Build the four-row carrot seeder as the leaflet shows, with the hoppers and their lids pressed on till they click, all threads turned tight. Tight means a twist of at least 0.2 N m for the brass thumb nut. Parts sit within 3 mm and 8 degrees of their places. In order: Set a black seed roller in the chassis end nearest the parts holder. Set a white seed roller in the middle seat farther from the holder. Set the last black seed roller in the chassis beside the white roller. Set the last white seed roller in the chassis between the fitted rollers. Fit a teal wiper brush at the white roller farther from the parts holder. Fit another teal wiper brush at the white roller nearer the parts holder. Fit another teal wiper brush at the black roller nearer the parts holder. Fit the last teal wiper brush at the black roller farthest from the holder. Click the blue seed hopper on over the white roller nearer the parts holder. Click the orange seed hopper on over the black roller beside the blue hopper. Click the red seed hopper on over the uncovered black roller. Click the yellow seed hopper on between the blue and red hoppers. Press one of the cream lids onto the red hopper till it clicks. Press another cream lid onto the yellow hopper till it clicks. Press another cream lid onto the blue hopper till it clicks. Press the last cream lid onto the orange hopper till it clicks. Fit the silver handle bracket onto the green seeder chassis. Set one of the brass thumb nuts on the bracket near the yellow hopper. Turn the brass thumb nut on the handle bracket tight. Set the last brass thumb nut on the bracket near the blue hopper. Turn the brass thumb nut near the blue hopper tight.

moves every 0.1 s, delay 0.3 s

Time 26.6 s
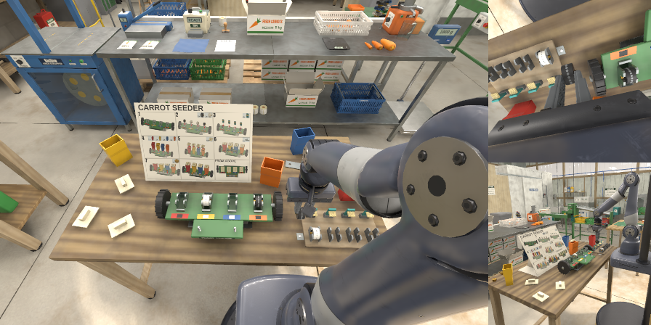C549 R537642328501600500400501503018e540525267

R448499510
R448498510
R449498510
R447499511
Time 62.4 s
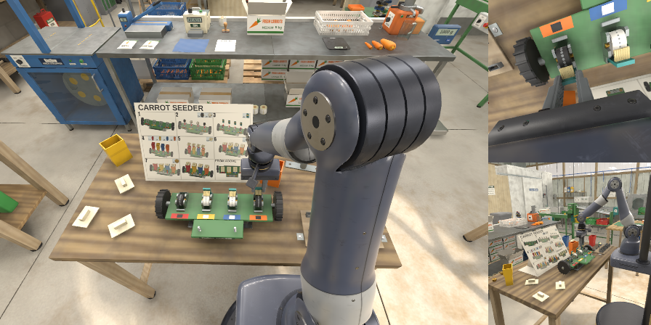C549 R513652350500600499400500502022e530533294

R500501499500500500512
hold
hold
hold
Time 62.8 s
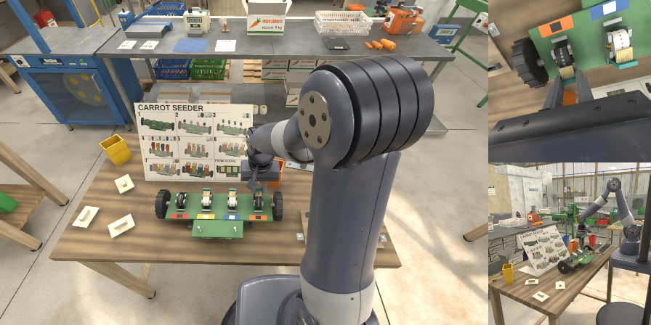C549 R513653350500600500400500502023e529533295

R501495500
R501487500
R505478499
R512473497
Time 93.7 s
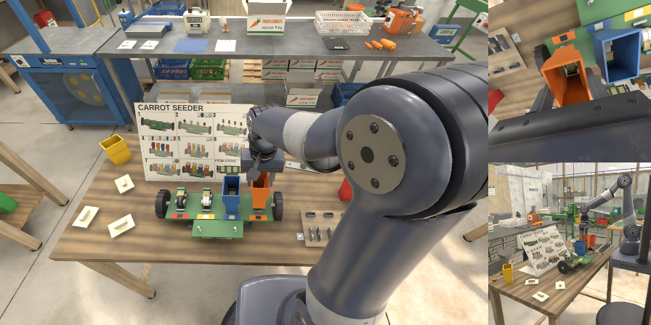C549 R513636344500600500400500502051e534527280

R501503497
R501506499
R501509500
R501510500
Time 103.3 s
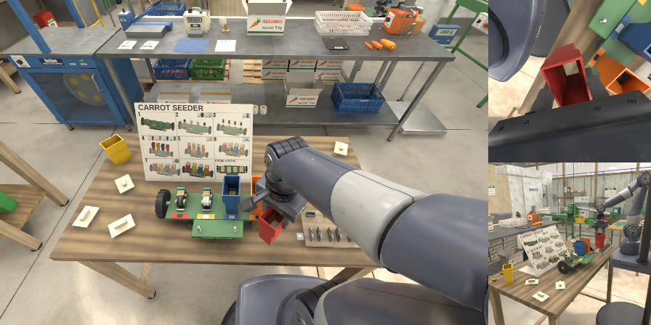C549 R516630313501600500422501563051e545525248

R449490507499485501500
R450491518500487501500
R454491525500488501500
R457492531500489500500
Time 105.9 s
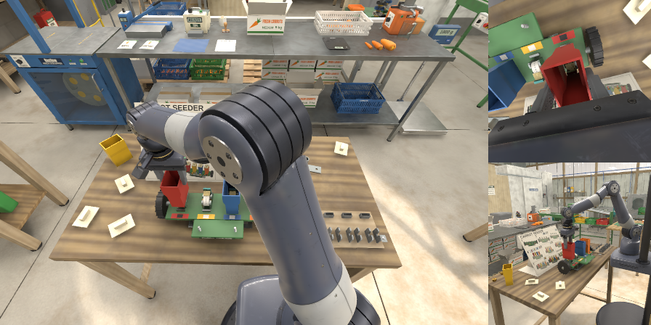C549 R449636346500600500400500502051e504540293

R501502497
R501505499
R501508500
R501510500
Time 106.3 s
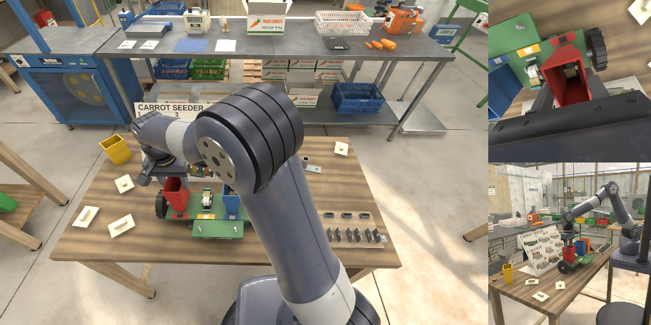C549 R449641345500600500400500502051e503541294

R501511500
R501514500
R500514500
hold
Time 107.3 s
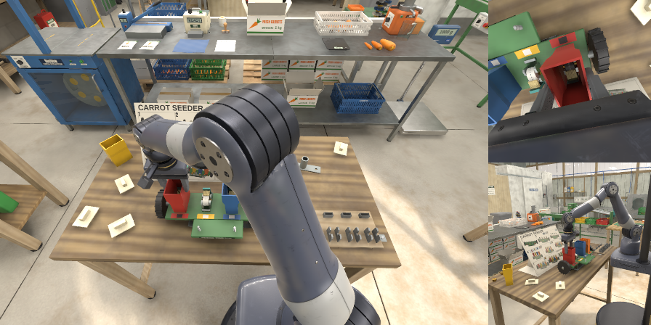C549 R448643345500600500400500503051e502541295

hold
hold
R500497500500500500513
hold
hold
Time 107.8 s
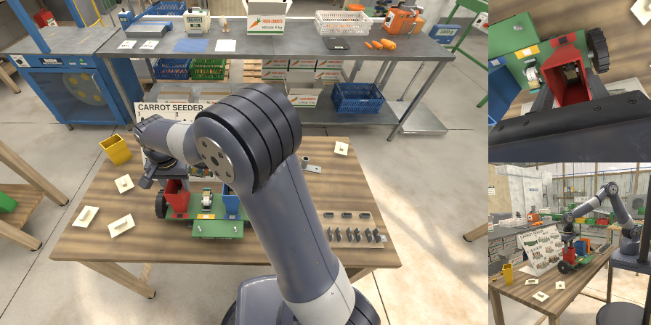C549 R449643345500600500400500503051e502541294

hold
R501496500
R501490500
R501481500
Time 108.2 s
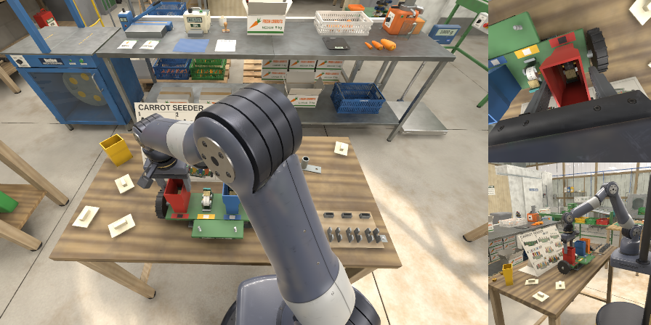C549 R449642345500600500400500503064e502541294

R501470499
R501468499
R501477499
R501487500
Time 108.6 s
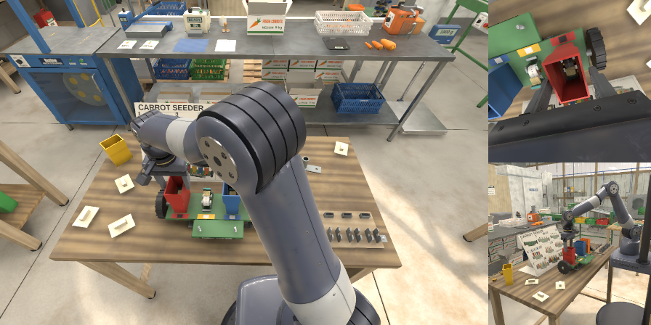C549 R449636345500600500400500503064e505539292

hold
hold
hold
hold
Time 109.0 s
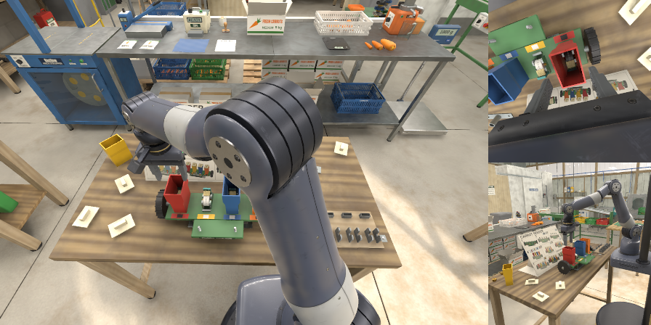C549 R449627345500600500400500502064e506538291

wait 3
B500502500
B501510500
R501500499 B502521500
B502532501
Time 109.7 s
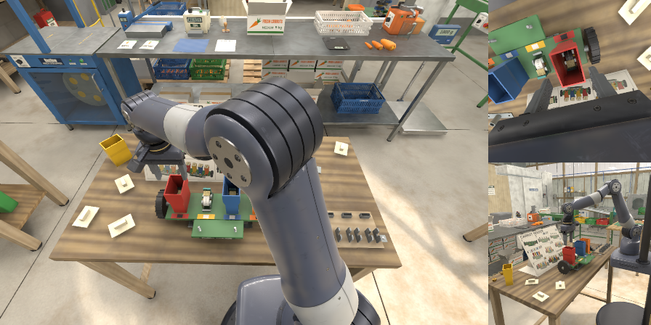C549 R449628345500600500400500502064e506538291

B503541501
B504549501
B504555501
B504560502
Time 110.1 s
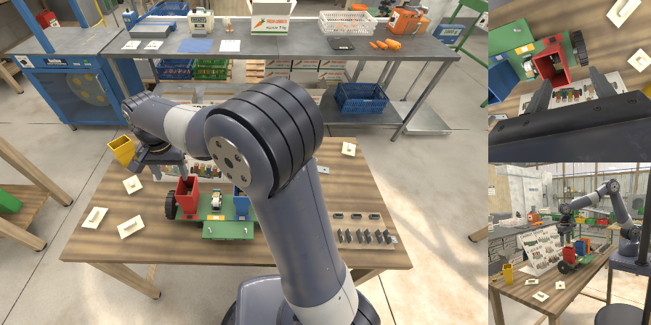C549 R449628345500600500400500502064e506538291

B505563502
B505564501
B505564501
B505563502
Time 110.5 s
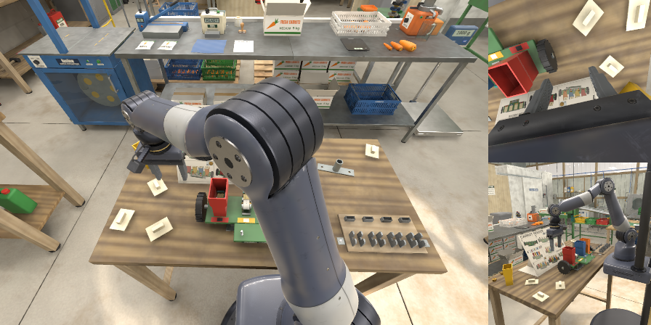C549 R449628345500600500400500502064e506538291

B505557502
B504551501
B503544500
B502535501
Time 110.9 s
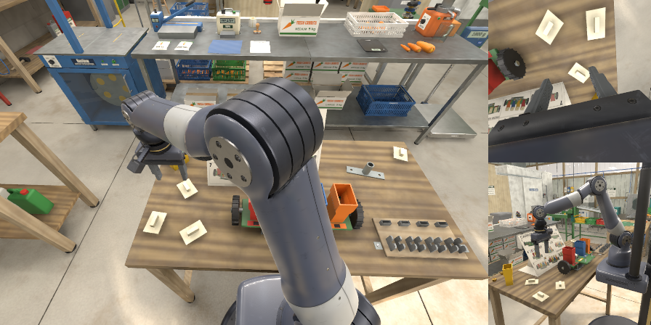C549 R449628345500600500400500502064e507537291

B502526501
B502515500
hold
hold
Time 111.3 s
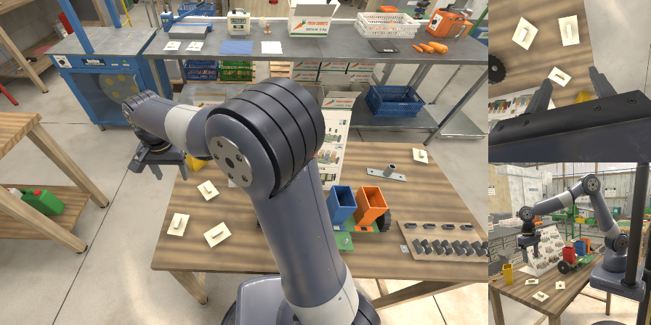C549 R449628345500600500400500503064e507537291

hold
hold
hold
hold
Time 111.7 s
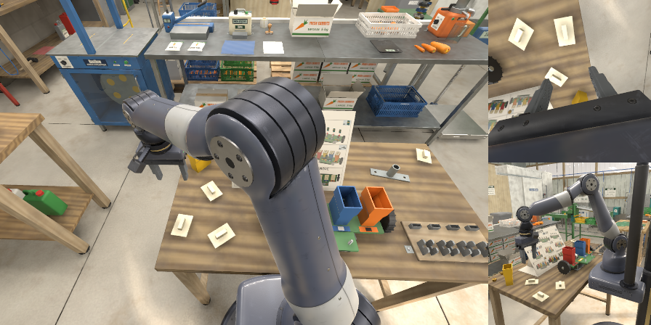C549 R449628345500600500400500503064e506537291

hold
R502501508500503500506
R504504518500507500500
R506508530500512500500
R507510539500516500500
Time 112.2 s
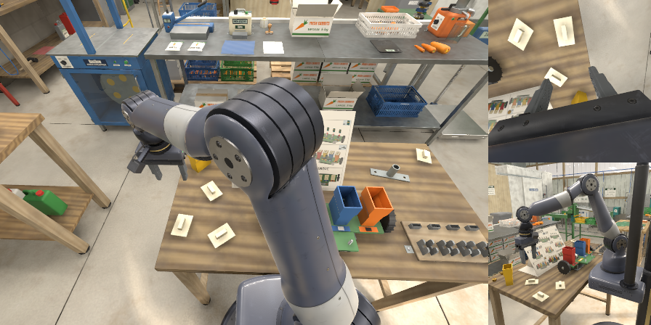C549 R449628346500600500400500503064e506538292

R507511545500517500500
R507511545501517500500
R507511545501518500500
R507511544501518500500
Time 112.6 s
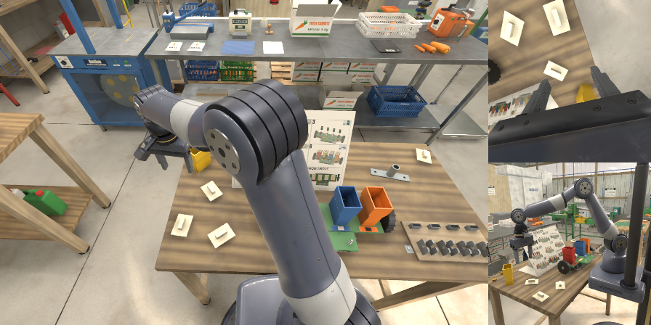C549 R451632360500600500403500523070e503545302

R508511544501517500500
R508511544500517500500
R507513541500516501500
R506516537501515501500
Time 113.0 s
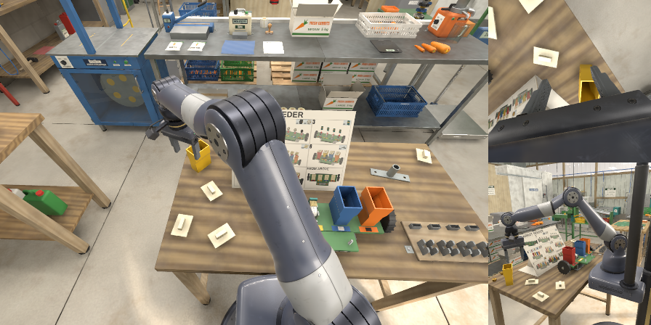C549 R454637380500600500412500548070e501557315

R504518523501510500500
R502518510
R501510502501501500500
hold
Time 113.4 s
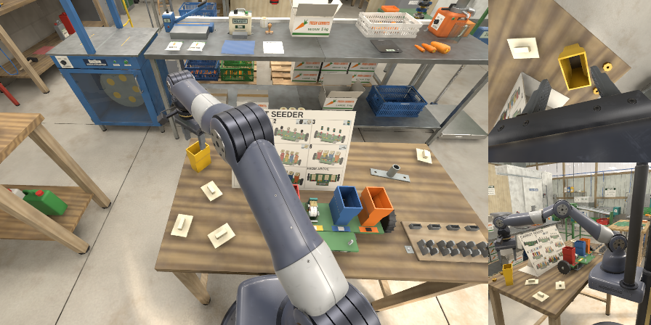C550 R457644398500600500426500567070e500571326

R501499499
hold
R501501499
R500509497500498500500
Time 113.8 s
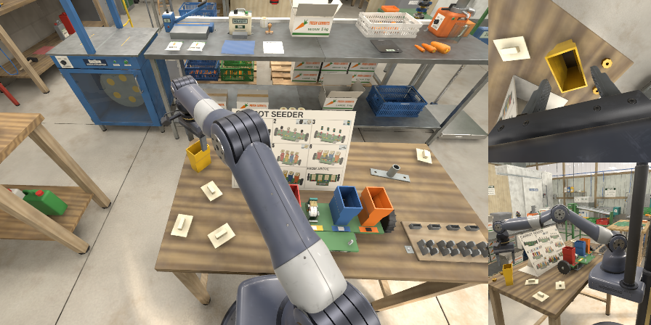C549 R457648399500600500428500569070e499573327

R499518496500497500500
R499522497
R501521498500499500500
R501512499
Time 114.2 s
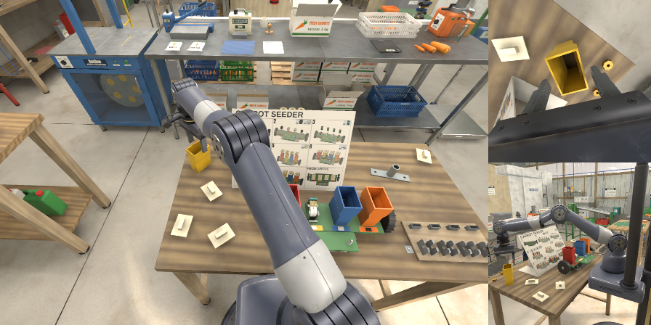C549 R457652399500600500426500567070e499574327

hold
R501499499
R501499499500500500460
R501499499500500500460
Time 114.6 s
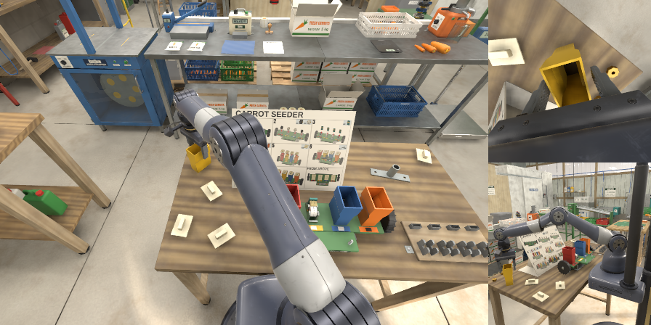C549 R457658398500600500425500567070e498576328

R501499499500500501460
R501499499500500501460
R501499499500500500490
R501499499500500500490
R501499499500500500490
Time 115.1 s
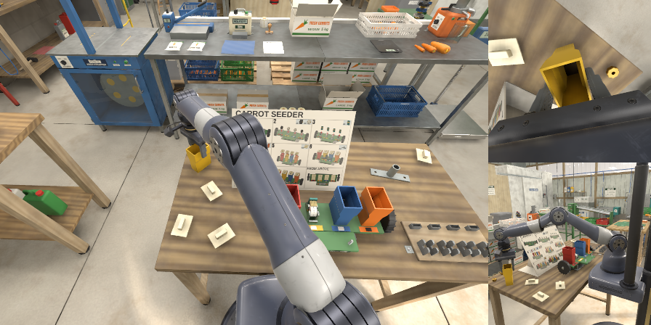C549 R457658398500600500425500567051e499576328

hold
hold
hold
hold
hold
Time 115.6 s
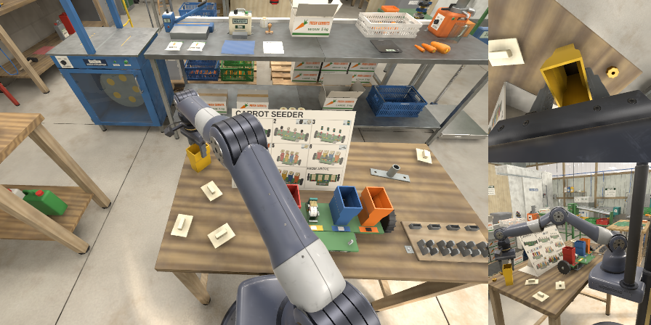C550 R457658398500600500425500567051e498576328

hold
R501498499
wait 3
R500488499
R501476498
R503461497
R506452494500499500500
R514453485500497500500
R523458476500495500500
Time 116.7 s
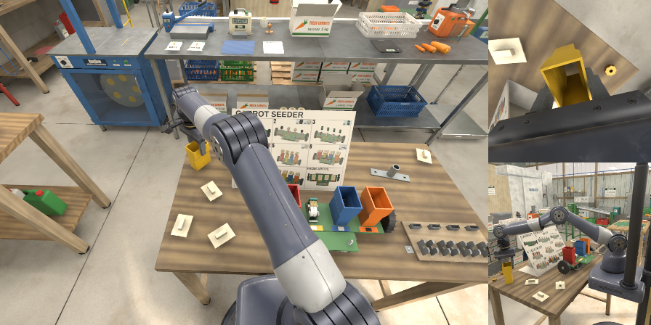C550 R457651398500600500425500566051e500572326

R530470469500493500500
R534478463499492500500
R536483461499492500500
R536484461500492500500
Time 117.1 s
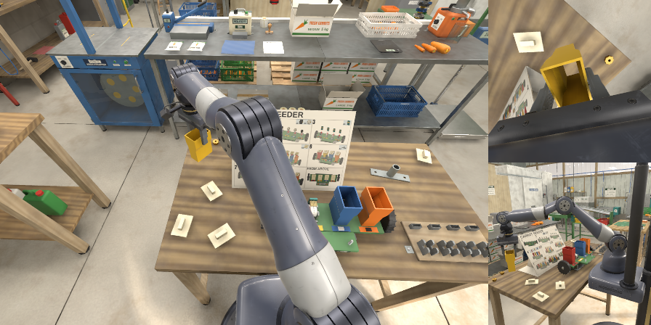C550 R464632391500600501422499562051e507554316

R536485462500492500500
R537484462499491499500
R538484464499491499500
R541484465500491500500
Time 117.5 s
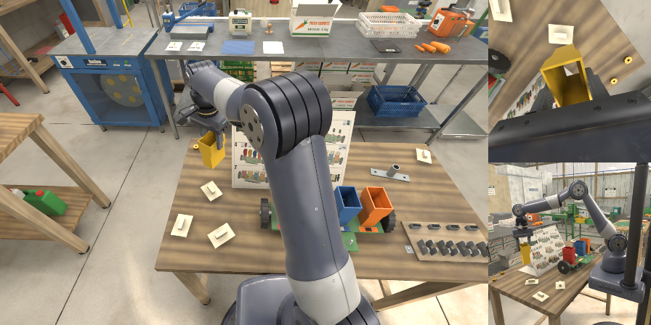C549 R479625374499600501414499552051e518538300

R543484468500491500500
R544484472499492500500
R545485476499492500500
R548485478500491500500
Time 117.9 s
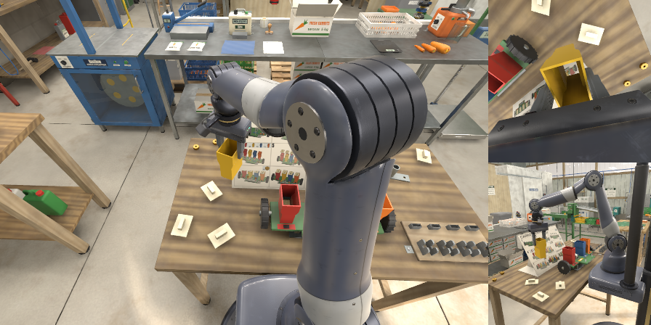C549 R496619359499600501408499539051e530529284

R548485481500491499500
R550484482500492499500
R549484484500492500500
R549485485499492500500
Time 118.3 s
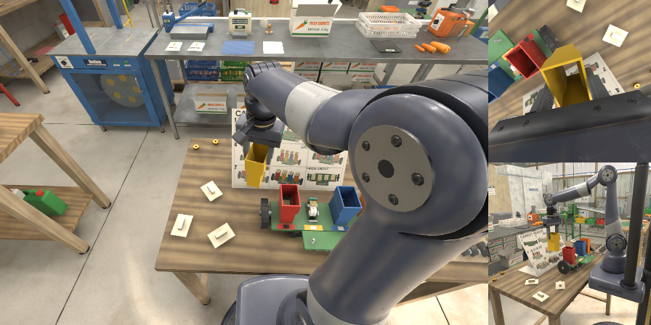C549 R516612348499600500404499527051e538525269

R550487485499491499500
R549492485500491499500
R543507487500493499500
R534524490500495499500
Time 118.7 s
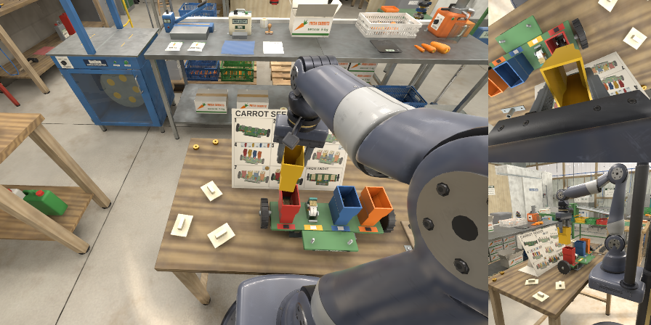C549 R537606341499600500401499514051e540524258

R520539495500497500500
R508546498
R502540500
R501527500
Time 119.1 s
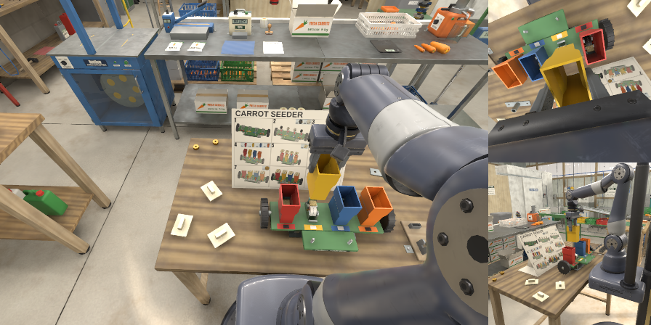C549 R554612336500600500400500505051e540524258

R500513500
hold
hold
hold
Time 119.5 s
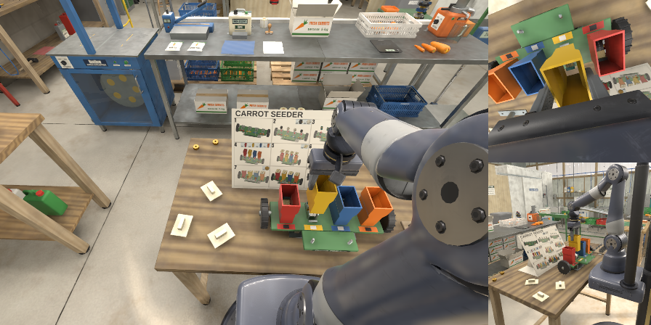C549 R555627335500600500400500504051e542525264

hold
hold
R500500501
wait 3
R503502500500499499500
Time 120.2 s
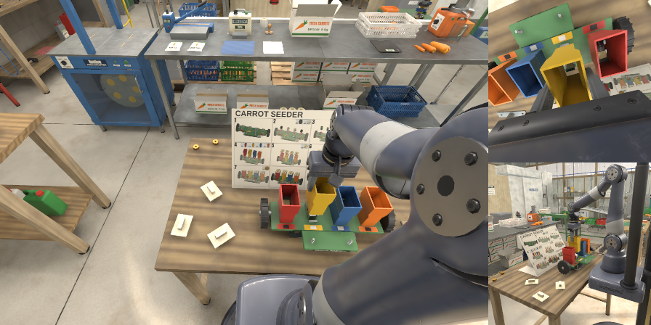C549 R555628336500600500400500504051e542525265

R505505501
R504509501
R502513500
R500516499
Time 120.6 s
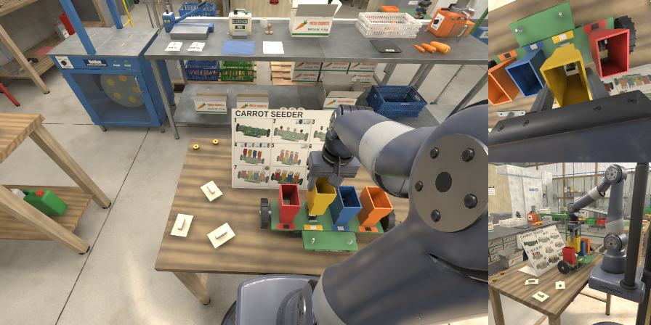C549 R556629336501600500400501503051e542525266

R500518499
R500517499
R500514499
R500508498
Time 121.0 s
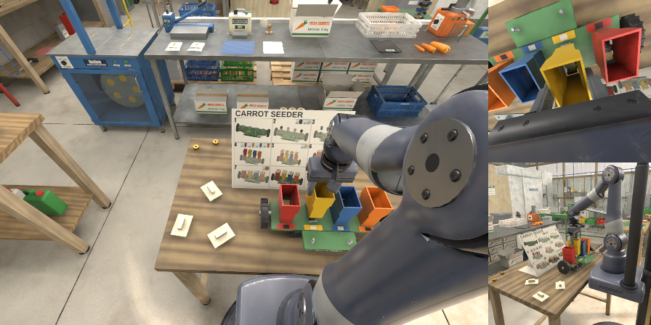C549 R556636336501600500400501503051e543525270

R500504497
R501503497
R501505499
R500509500
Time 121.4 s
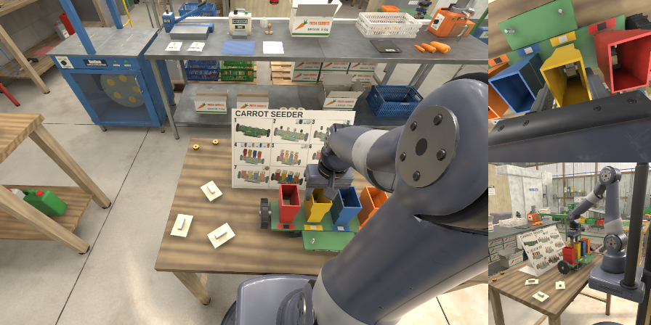C549 R556641335501600500400501503051e543526273

R500511501
R500511500
R500513501
R500513501499500500500
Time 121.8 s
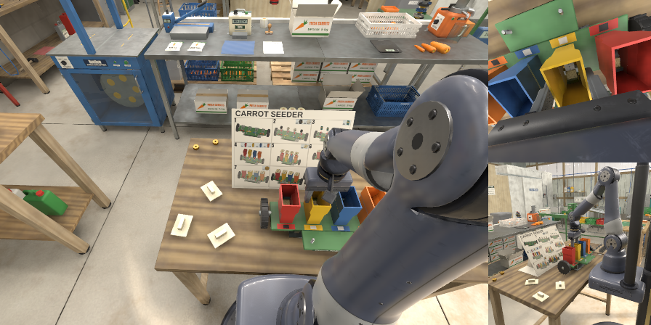C549 R556643335500600500400500503051e544526275

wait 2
R500509501
R500505501
R500501501
R500498501
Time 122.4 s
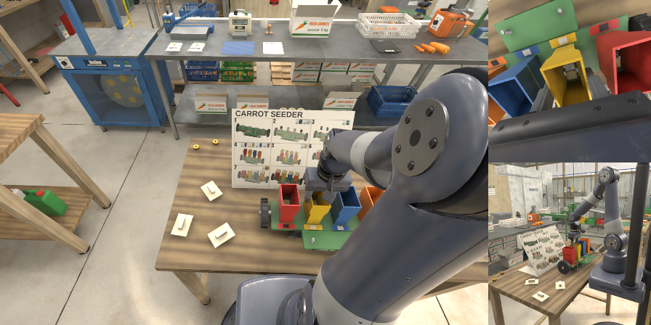C549 R556643336500600501400500503051e544526276

R500497501
hold
hold
R500497501499500500513
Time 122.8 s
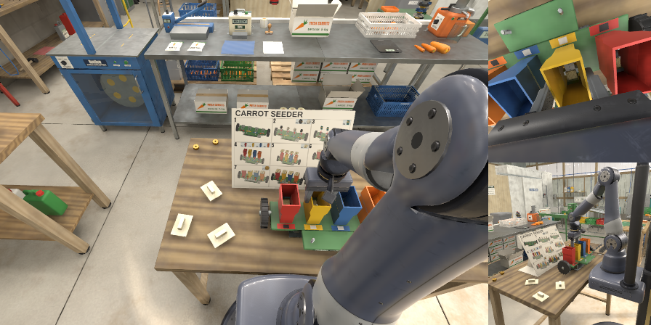C549 R556643335500600501400500503051e544526275

hold
hold
hold
R500495500
